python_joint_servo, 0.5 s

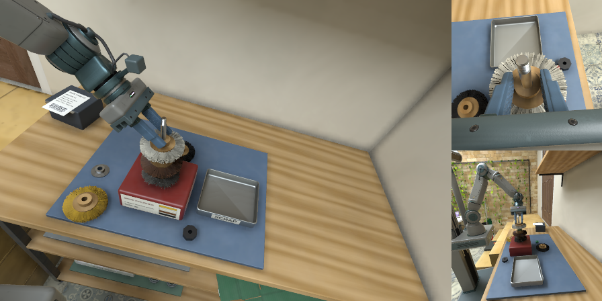R joints -23 22 -44 119 -46 48 -65, 437 -261 232, -13 -73 -67, -99 17 1, 31. Torso joints 503. Camera 51 -317 605, 70 -16 -70, -1 -98 22
arm.servo_j([-0.409, 0.379, -0.766, 2.079, -0.807, 0.837, -1.134])
arm.gripper.move(0.031)
torso.move(0.503)

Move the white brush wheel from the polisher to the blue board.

arm.servo_j([-0.438, 0.202, -0.759, 1.924, -0.795, 1.096, -1.317])
arm.gripper.move(0.000)
